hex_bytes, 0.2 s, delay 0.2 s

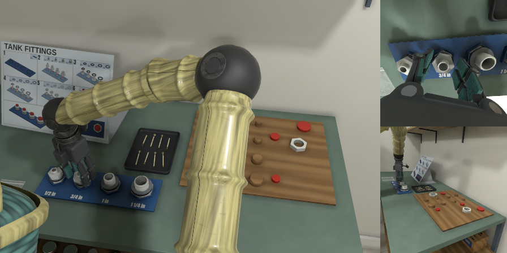R -335 814 692, 0 100 0, 86 0 -51, 55. Base. Camera 869, -1 67 74, 100 1 0

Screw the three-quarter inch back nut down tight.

8047FC7FC8048042D8822800800800
